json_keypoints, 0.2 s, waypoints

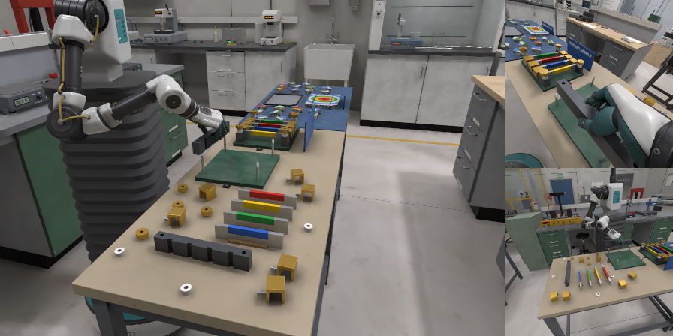R 398 -208 973, -1 41 -91, 97 21 9, 19, tips 20 32 125, 24 69 128, 4 62 121, -11 52 114, -21 42 101. Base. Camera 562 -1324 1381, -3 90 -43, 100 2 -1
{"arm": {"points": [398.9, -256.9, 1082.7, 379.0, -211.7, 971.6, 416.9, -203.3, 975.1], "thumb": [19.9, 31.6, 125.5], "index": [23.5, 69.4, 127.7], "middle": [4.1, 61.8, 120.9], "ring": [-10.7, 52.0, 114.1], "little": [-20.9, 41.9, 100.9]}, "base": [0.0, 0.0, 0.000]}

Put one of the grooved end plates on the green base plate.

{"arm": {"points": [399.1, -237.3, 1080.3, 383.8, -191.2, 969.9, 406.2, -184.7, 972.0], "thumb": [10.8, 65.1, 110.7], "index": [22.9, 57.8, 125.4], "middle": [4.6, 53.4, 117.0], "ring": [-10.6, 43.2, 109.0], "little": [-20.6, 37.7, 98.2]}, "base": [0.2, 0.2, 0.000]}
